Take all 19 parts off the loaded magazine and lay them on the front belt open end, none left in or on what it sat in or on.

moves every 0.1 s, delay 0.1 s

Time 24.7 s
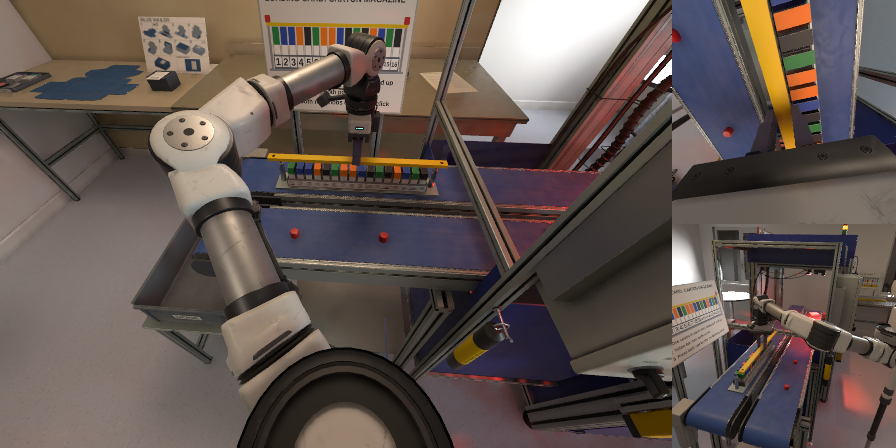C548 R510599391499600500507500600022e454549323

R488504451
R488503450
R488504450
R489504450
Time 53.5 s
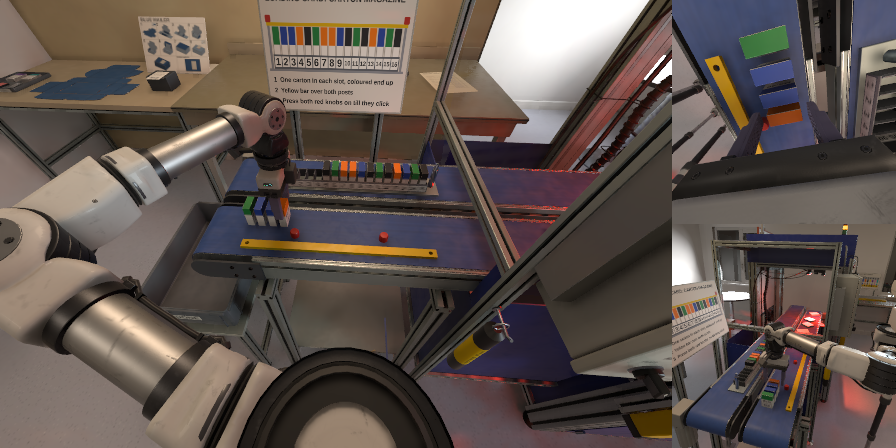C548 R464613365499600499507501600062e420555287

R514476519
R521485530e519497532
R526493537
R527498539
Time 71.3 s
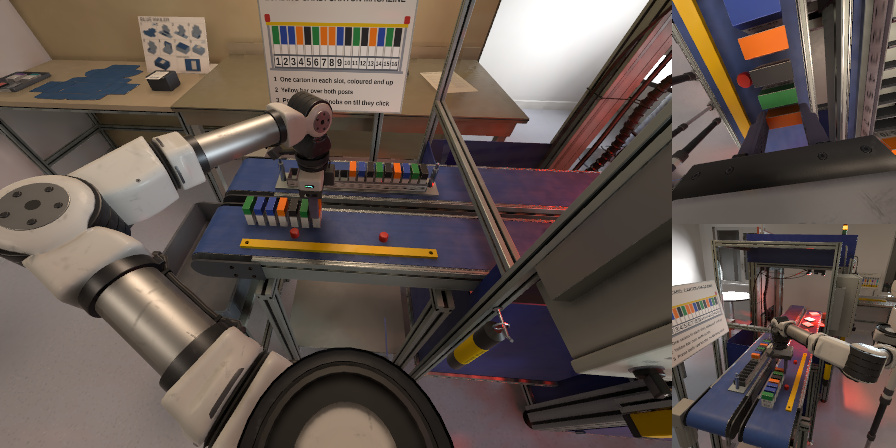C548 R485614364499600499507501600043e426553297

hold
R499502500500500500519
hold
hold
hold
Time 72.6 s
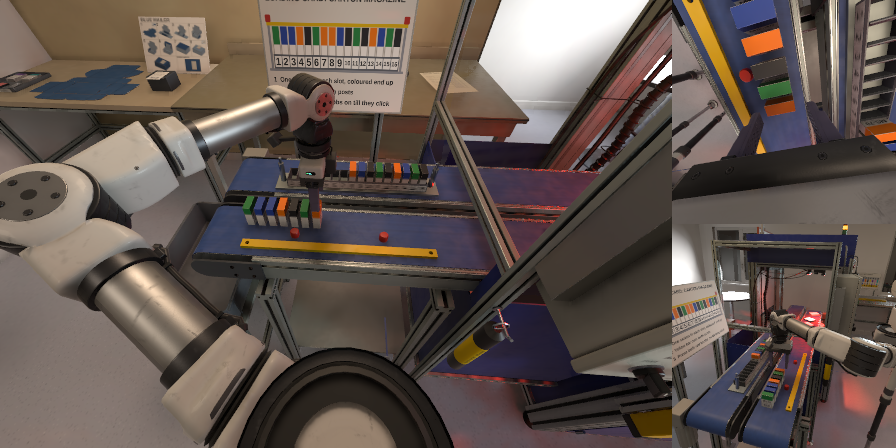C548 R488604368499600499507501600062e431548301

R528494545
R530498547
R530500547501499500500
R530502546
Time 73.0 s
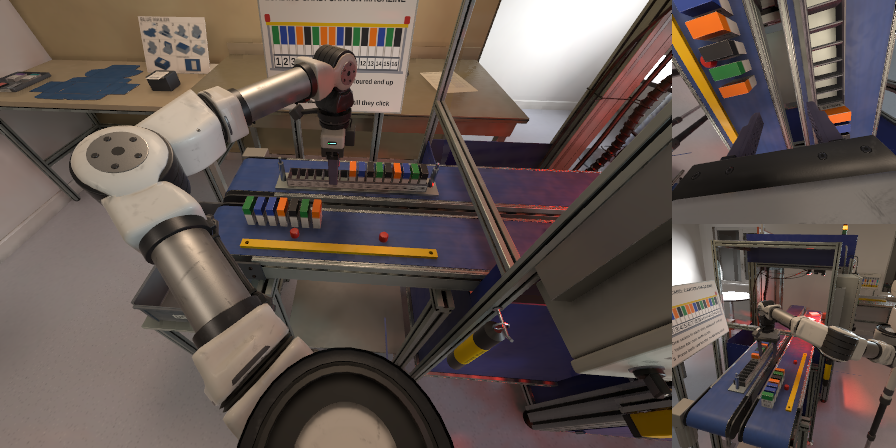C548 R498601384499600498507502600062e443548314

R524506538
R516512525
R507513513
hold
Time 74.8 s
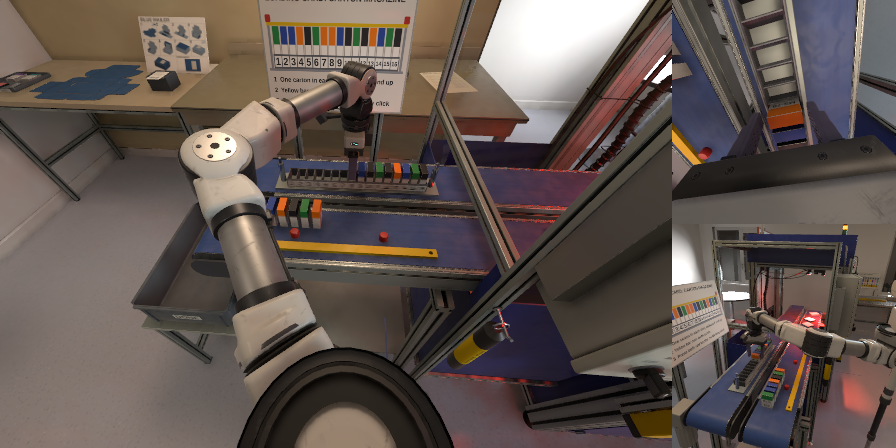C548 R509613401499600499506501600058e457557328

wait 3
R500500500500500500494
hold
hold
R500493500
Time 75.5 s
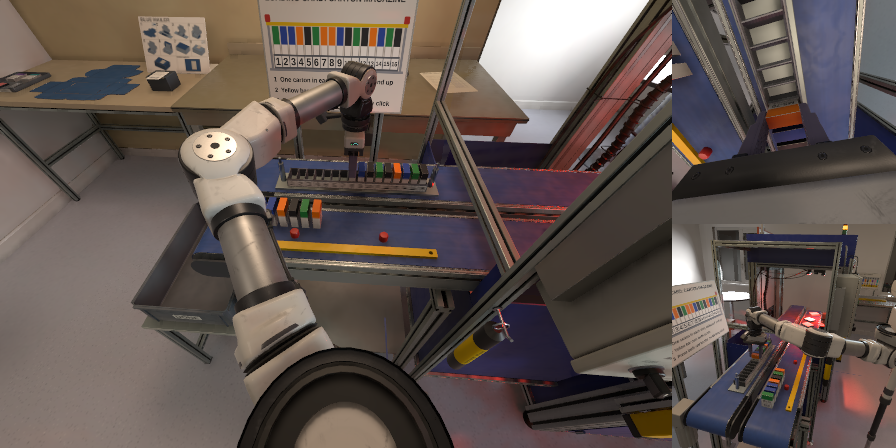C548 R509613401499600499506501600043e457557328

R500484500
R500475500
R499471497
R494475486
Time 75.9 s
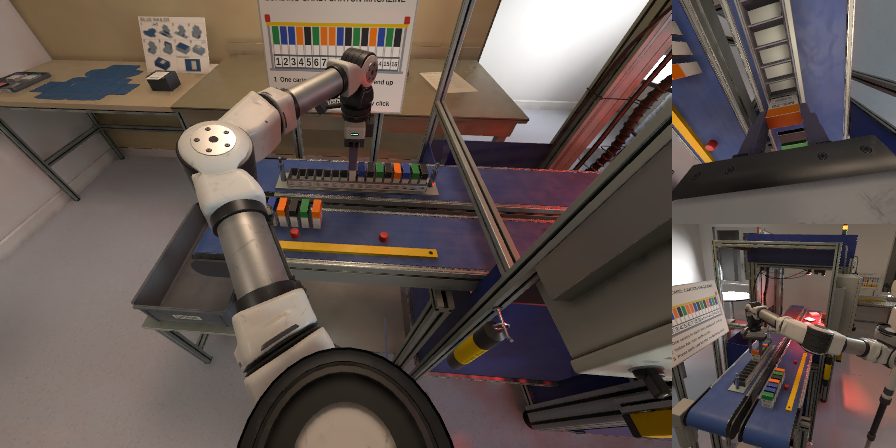C548 R509605401499600499506501600043e458554327

R488483474
R483494463
R481503457
R480508454
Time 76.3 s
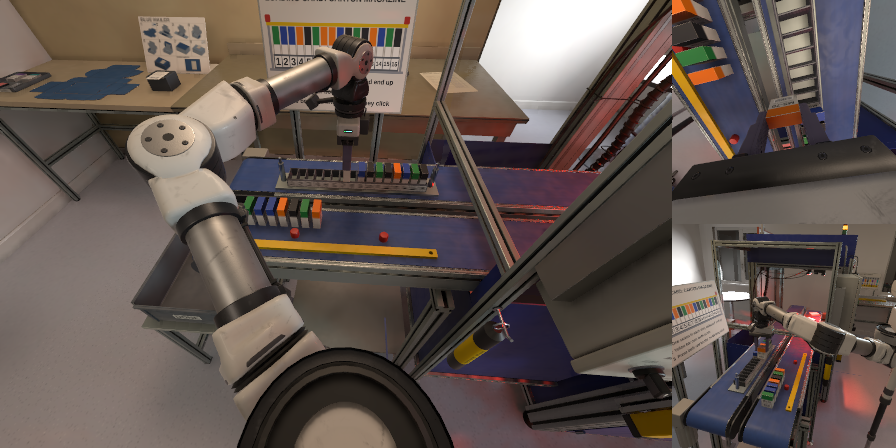C548 R502600387499600500506500600043e446548317

R480510454
R480515456499501500500
R482520460e472508472
R487524472499500500500e479513481
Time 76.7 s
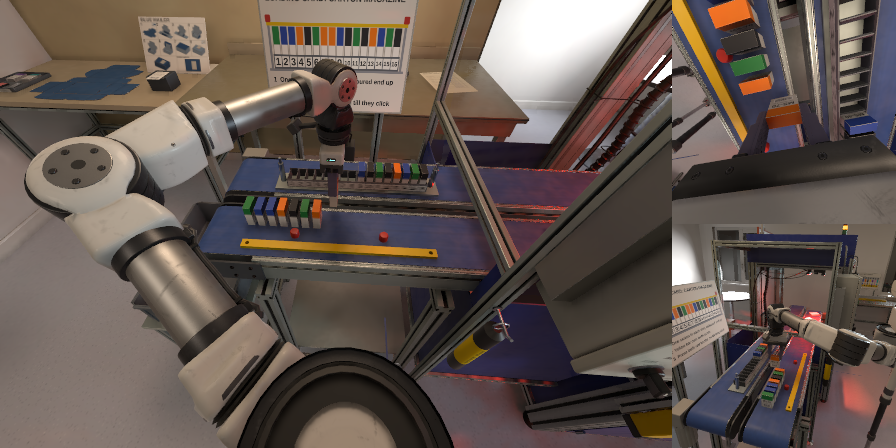C548 R495605370499600500507500600043e435547306

R493525484e488511490
R497521493e495508497
R499514498
R500507500
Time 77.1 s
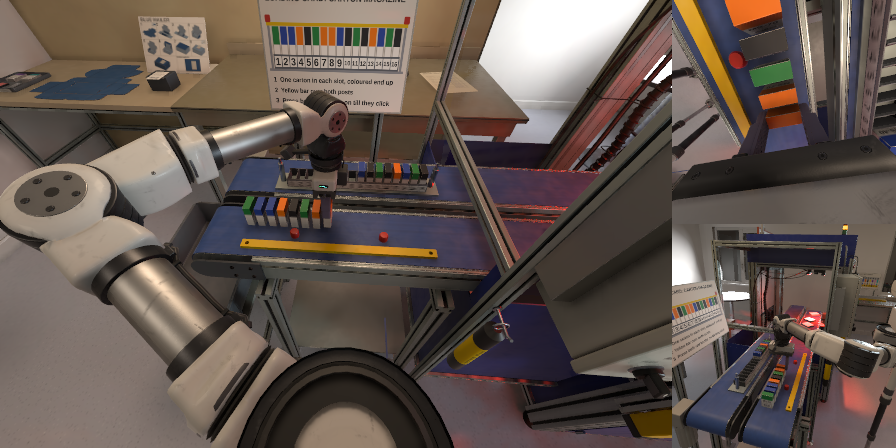C548 R492615364499600499507501600043e429552300

hold
hold
R500502500500500500519
hold
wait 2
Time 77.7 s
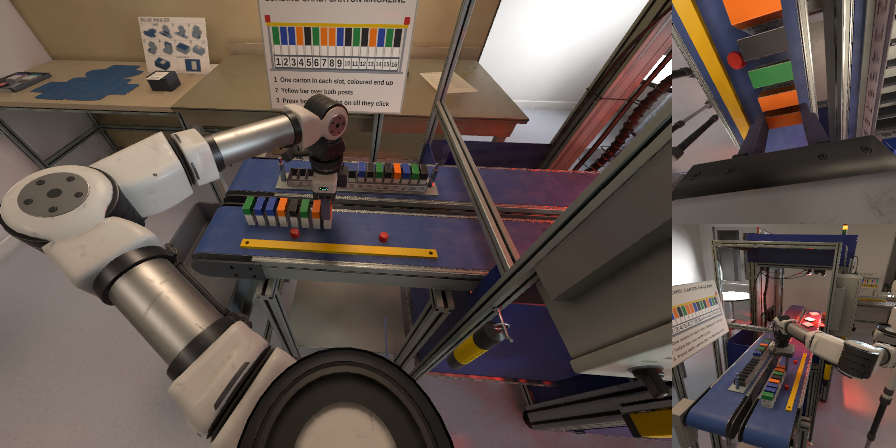C548 R492615364499600499507501600047e429553301

hold
hold
R501493500
R501482500
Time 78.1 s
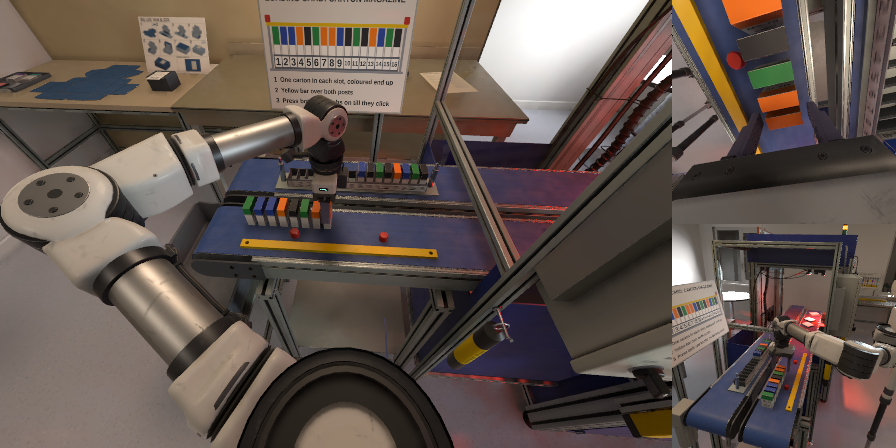C548 R492615364499600499507501600062e429553301

R503474505
R508470513
R516475525
R523485538
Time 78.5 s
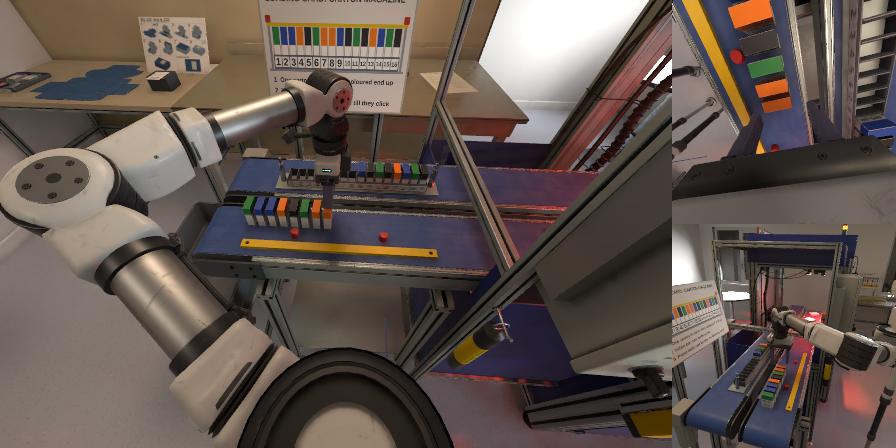C548 R495604368499600499507501600062e431548302

R528494545
R529498547
R529500547
R528502546501499499500
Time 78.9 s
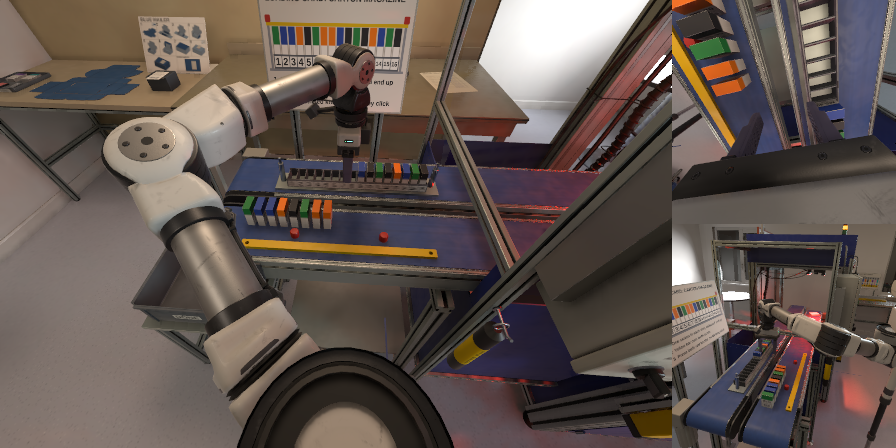C548 R506601387499600498507502600062e446548317

R523506538
R515512525
R507513513
hold
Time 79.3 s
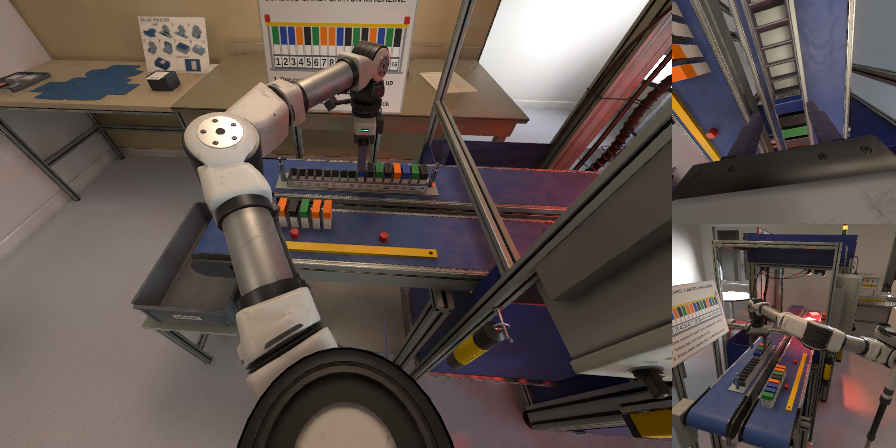C548 R515605400499600499506501600062e461551328

R500502501
hold
hold
R500508500
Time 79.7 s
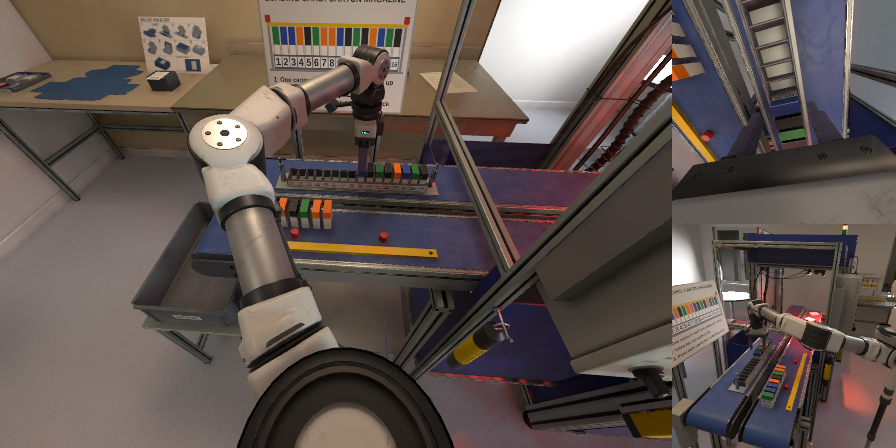C548 R515606401499600499506501600062e461552329

R500516500
R500518500
R500515500
R500509500
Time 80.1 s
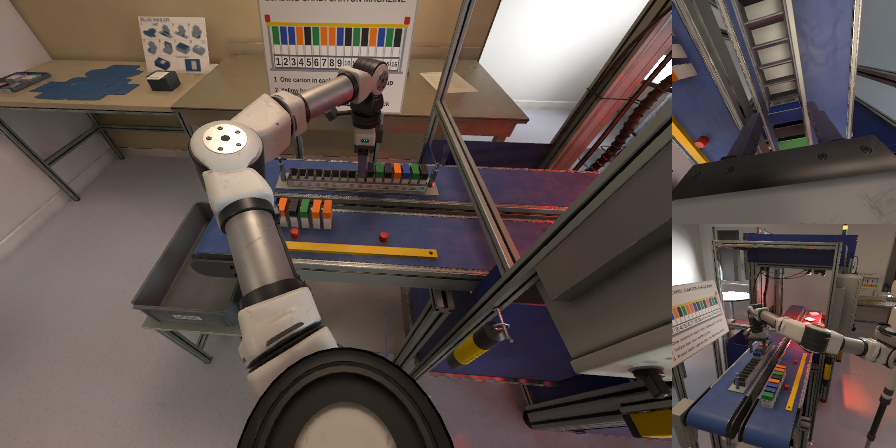C548 R515612401499600499506501600062e461555329

hold
hold
R500500500500500500477
hold
hold
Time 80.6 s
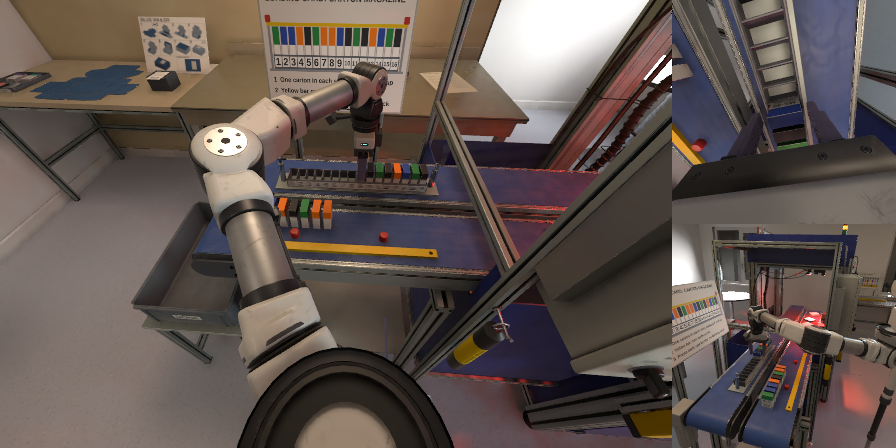C548 R515613401499600499506501600055e460556329

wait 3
R500500500500500500494
hold
hold
R500492500
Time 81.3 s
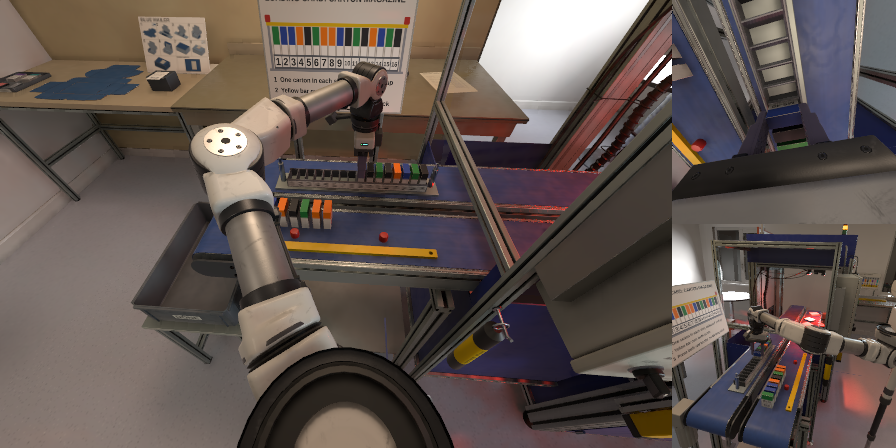C548 R515613401499600499506501600043e460556329

R500484500e502496500
R500475500
R499471497
R494475486499500501500
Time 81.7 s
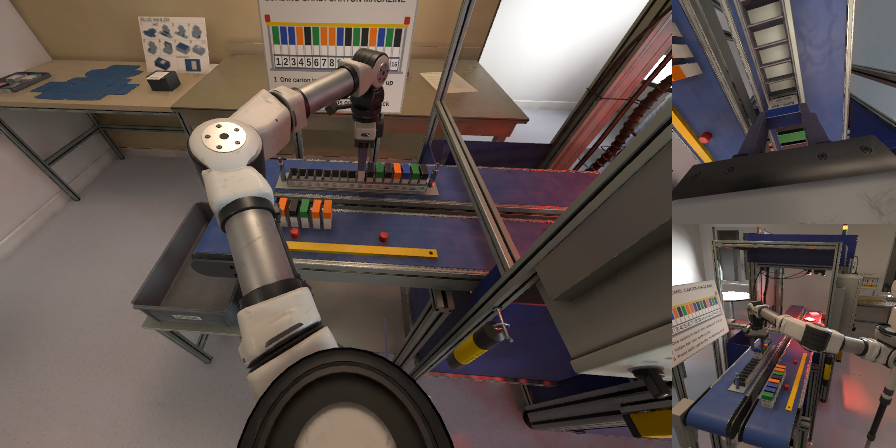C548 R515606401499600500506500600043e461554329

R489483473
R484495463
R482503457
R480508454
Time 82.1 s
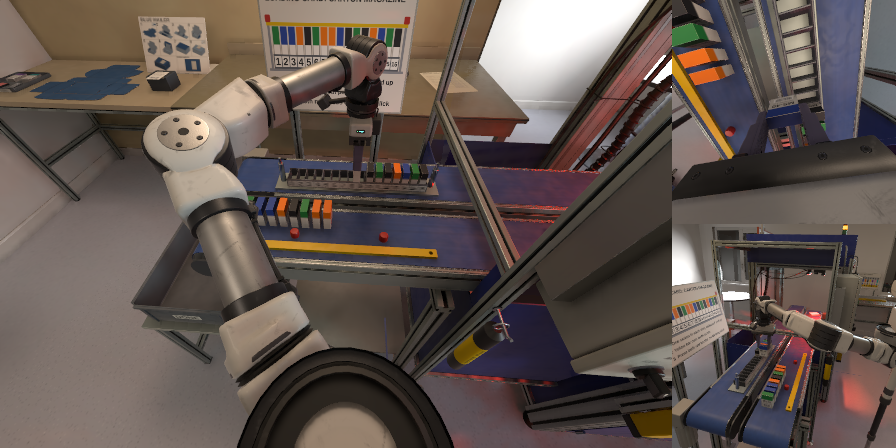C548 R510600389499600500506501600043e453548322

R480510454499501500500
R482515456e467504471
R484520460e471508474
R488524471
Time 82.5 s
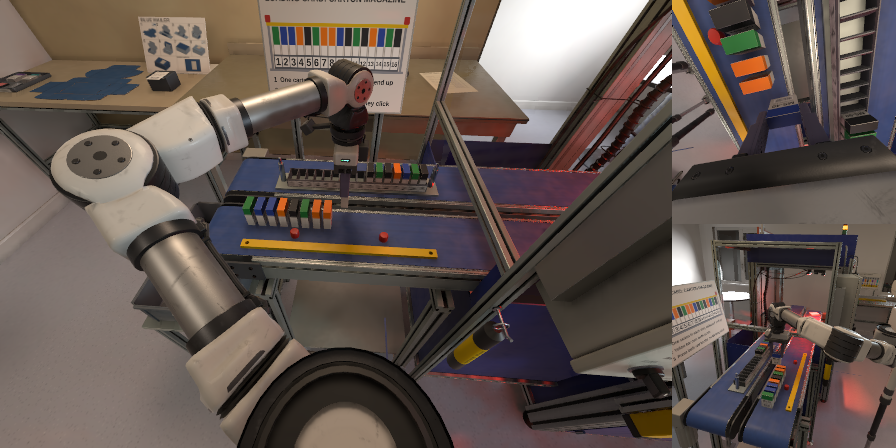C548 R502605370499600500507501600043e438547310

R493525484
R497521493
R499514498
R500507500
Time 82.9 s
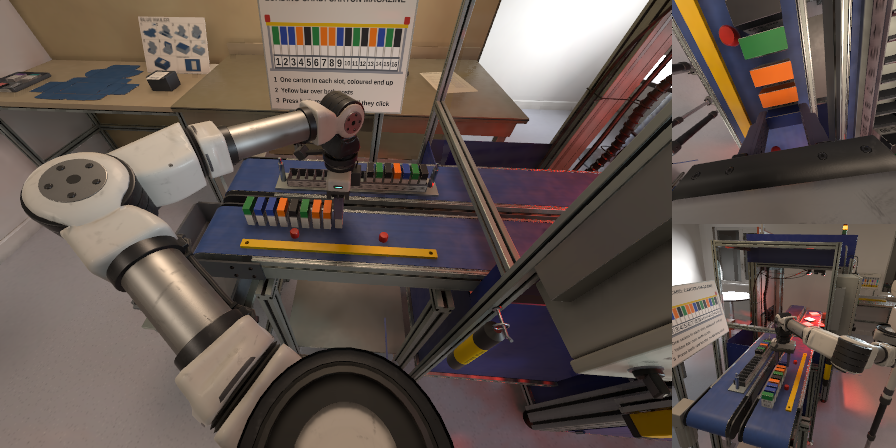C548 R499614363499600499507501600043e432551304

hold
hold
R500502500500500500519
hold
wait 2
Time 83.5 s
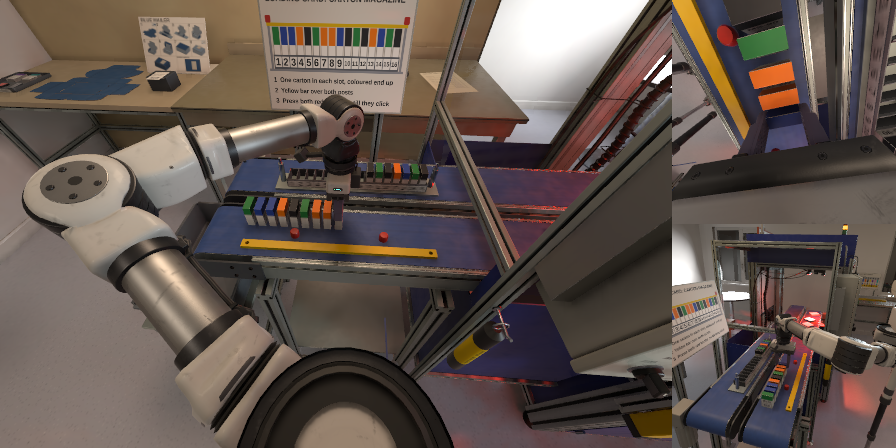C548 R499615363499600499507501600043e432552304

hold
hold
R501493500
R501482500
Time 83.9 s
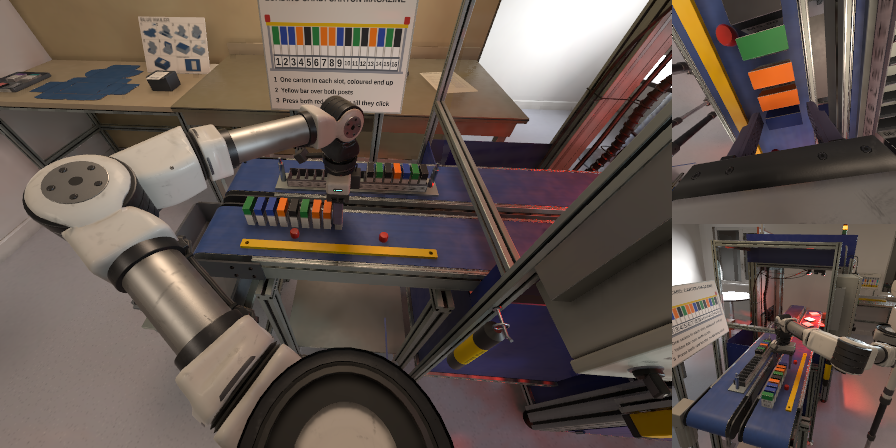C548 R499616363499600499507501600062e432552304

R503473505
R507470513
R515475526
R522485538
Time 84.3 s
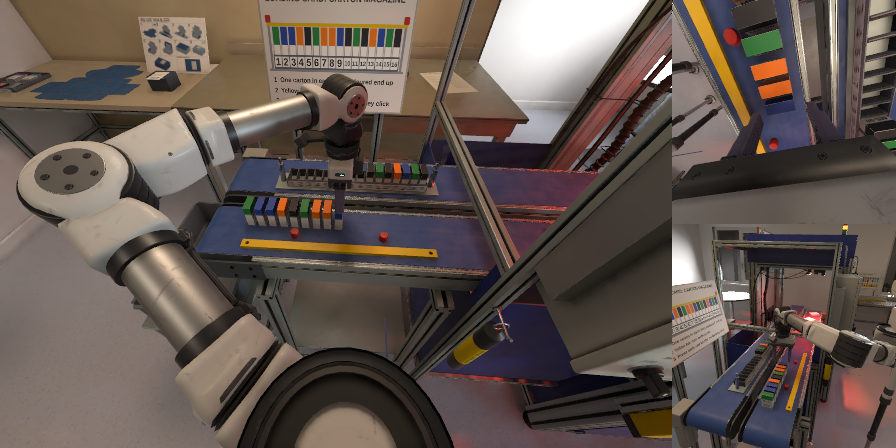C548 R502604367499600499507501600062e437547308

R527494545
R528498548
R528500548501499500500
R527502546
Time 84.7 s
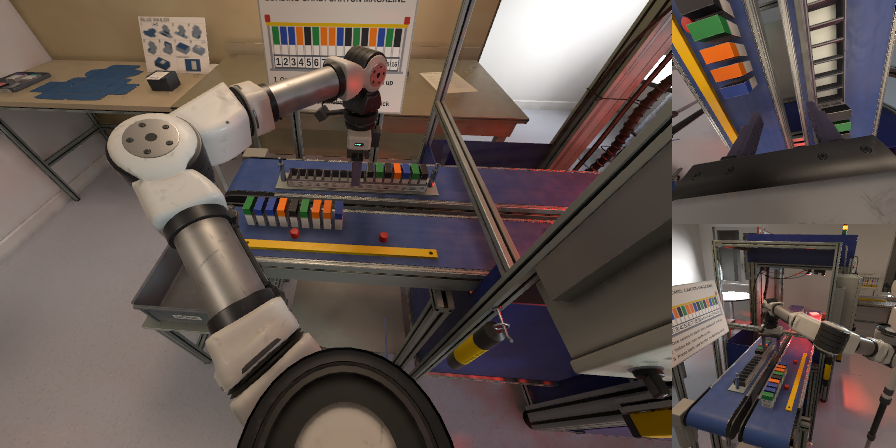C548 R511601384499600498507502600062e450547319

R522507538
R514513525
R507512513
R502507505
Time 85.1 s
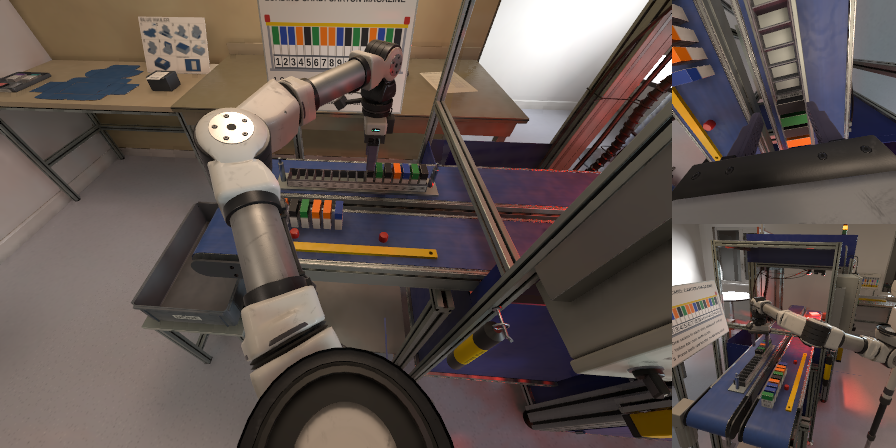C548 R520604399498600498506502600062e465551329

hold
hold
hold
R500508500500500499500
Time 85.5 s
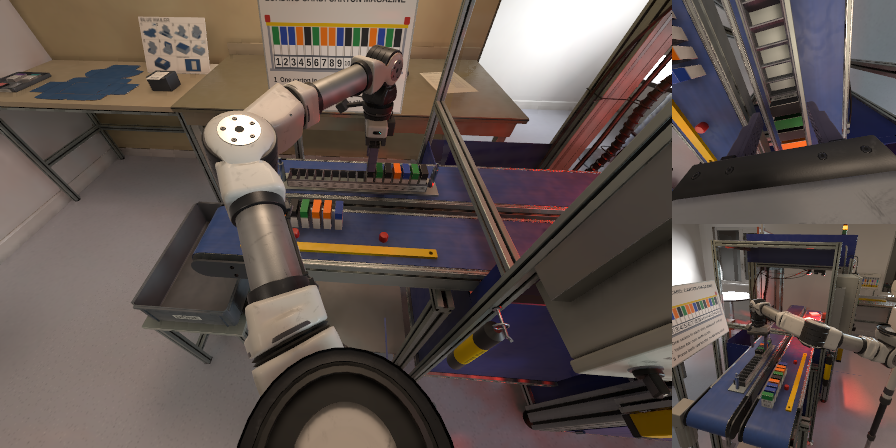C548 R521606401498600499506501600062e466552330

R499516500
R499518500e496512502
R500515500
R500509500
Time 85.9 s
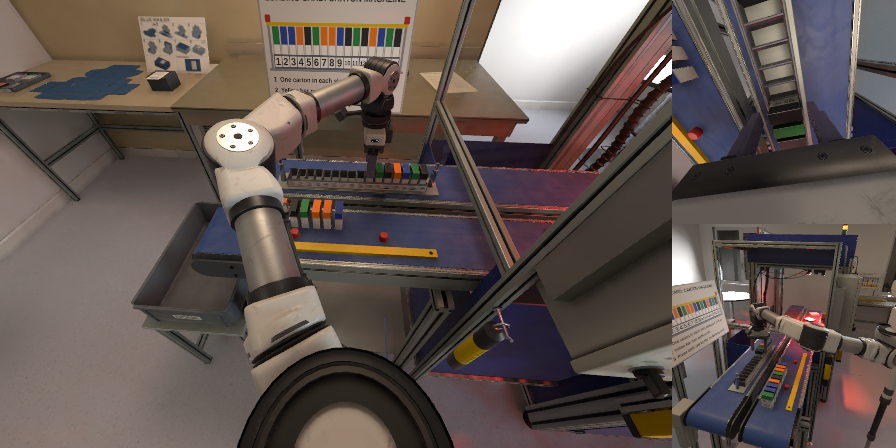C548 R521612400499600499506501600062e464555331

hold
hold
R500500500500500500477
hold
hold
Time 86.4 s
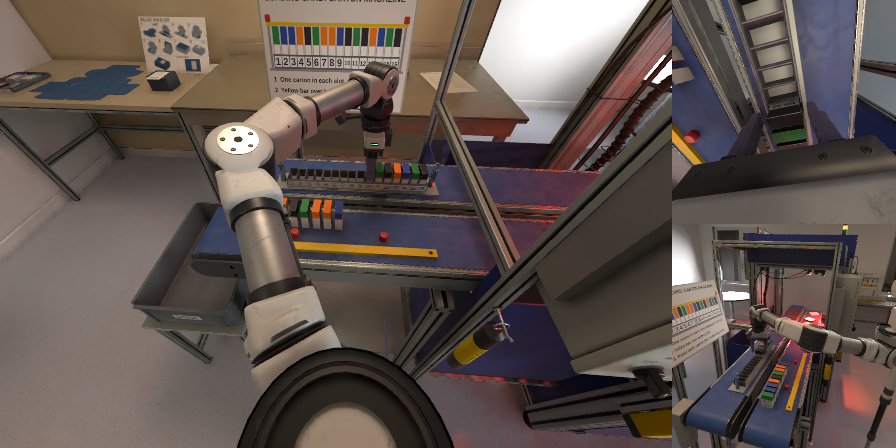C548 R521613401499600499506501600062e464556331

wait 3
R500500500500500500494
hold
hold
R500492500
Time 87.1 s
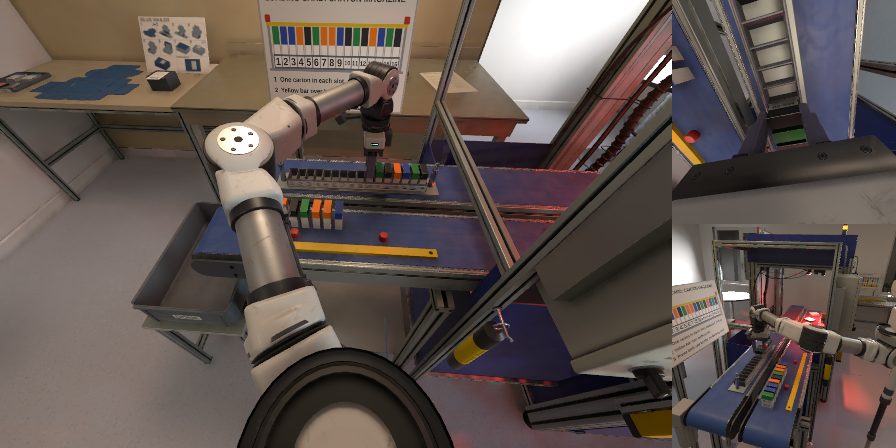C548 R521613401499600499506501600043e464556331

R500484500
R500475499
R499471497
R495475486
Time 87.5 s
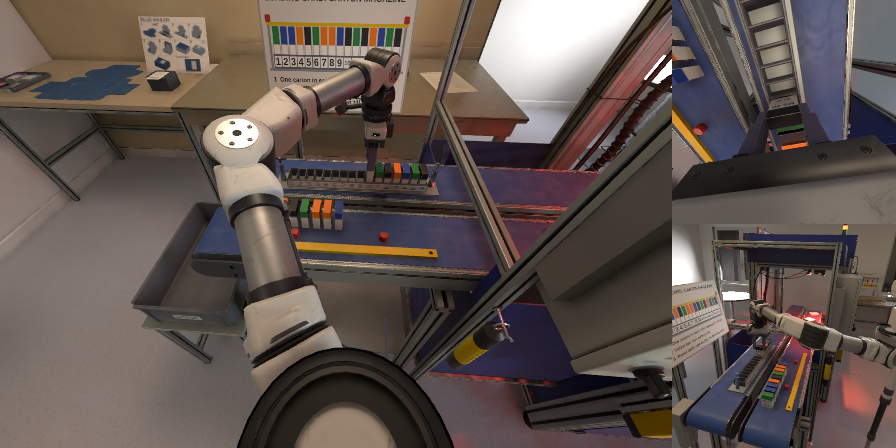C548 R521605400499600499506501600043e465553330

R489483474
R485495463
R483503456
R482508453499501501500
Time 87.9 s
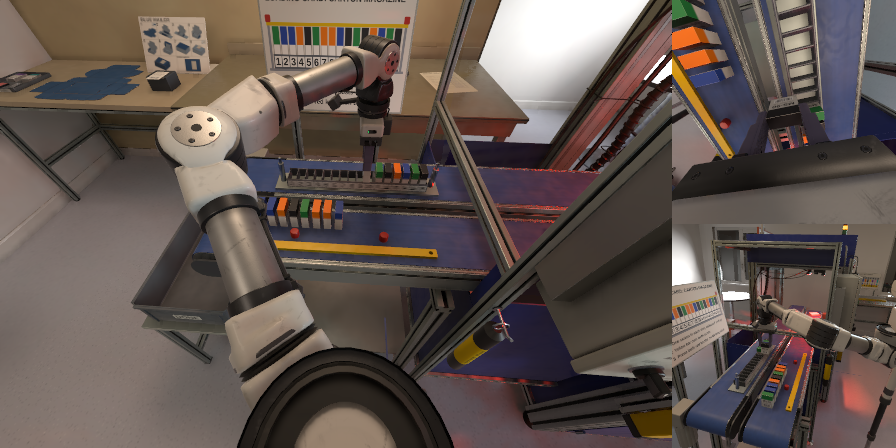C548 R516600388499600500506500600043e457548324

R482510454
R483515456
R484520460e471506476
R489524471e478512484
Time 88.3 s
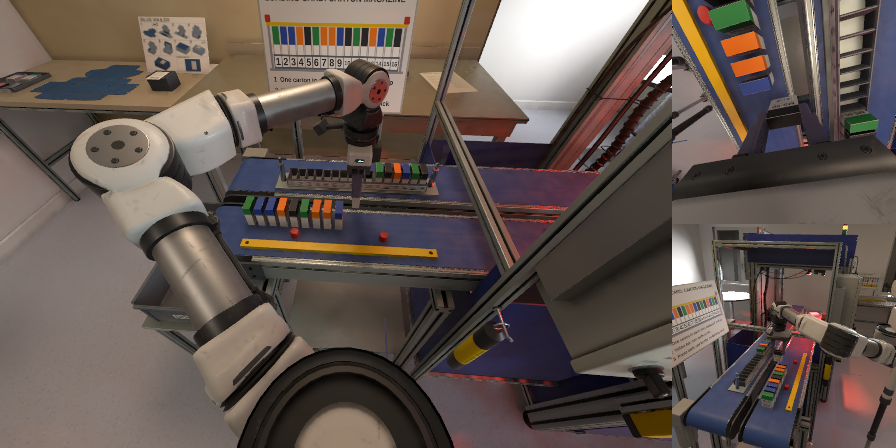C548 R509605369499600500507500600043e442546312

R494526484
R497522493
R499514498
R500506500
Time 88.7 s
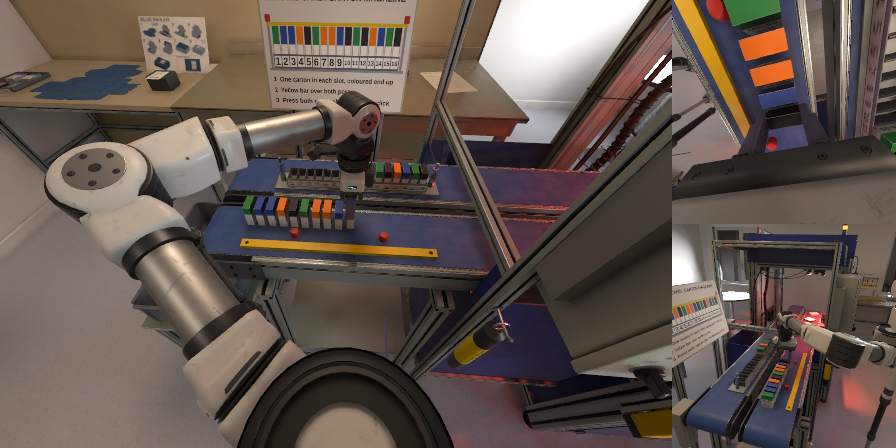C548 R506615363499600499507501600043e435551308

hold
R500502500
hold
R500502500500500500519
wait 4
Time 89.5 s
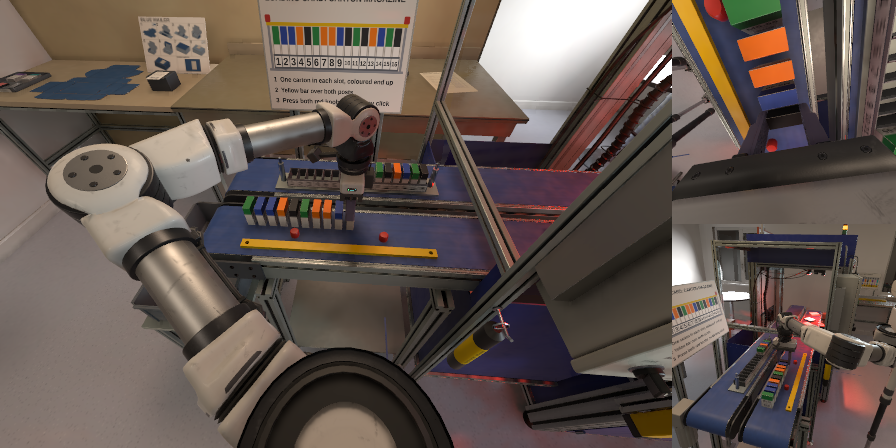C548 R506615363499600499507501600055e435551308

hold
R500497500
R500488500
R501478502
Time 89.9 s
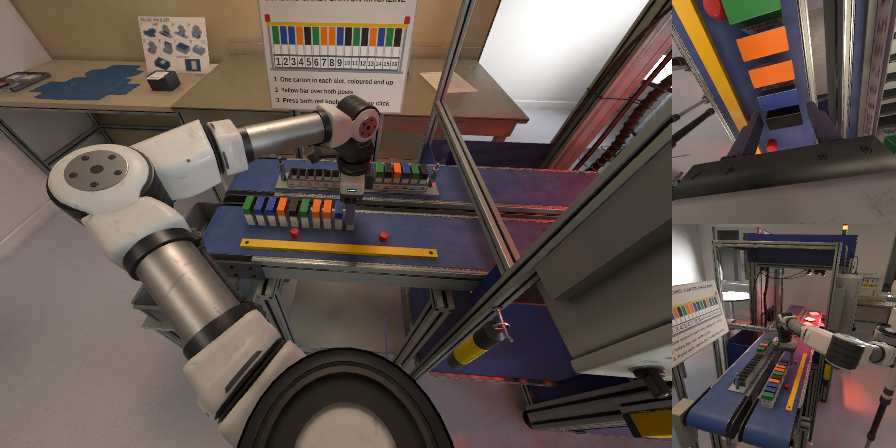C548 R506614363499600499507501600062e435550308

R505471509
R511471519
R519480532
R524490542
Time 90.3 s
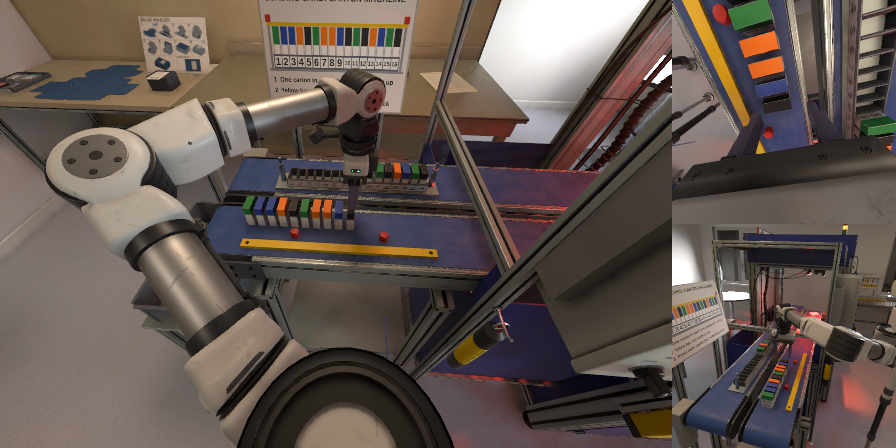C548 R508604367499600499507501600062e439546310

R527497547
R527499548
R526501547501499499500
R524504544
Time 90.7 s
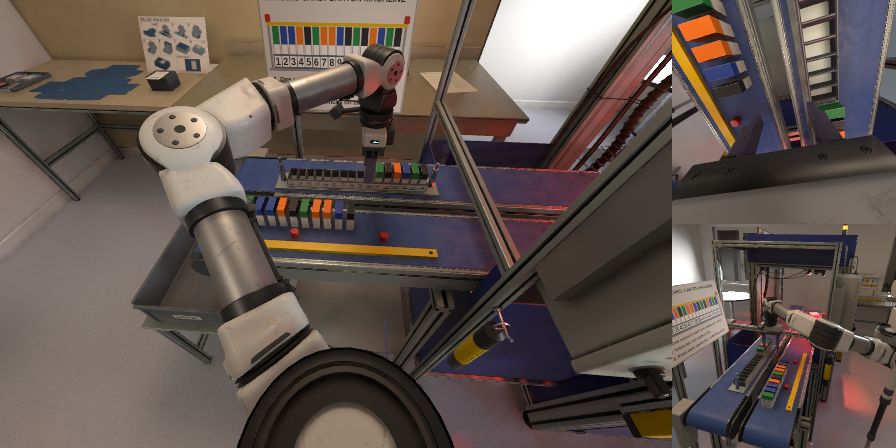C548 R519601386499600498507502600062e456547323

R517509532
R510514519
R504510508
hold
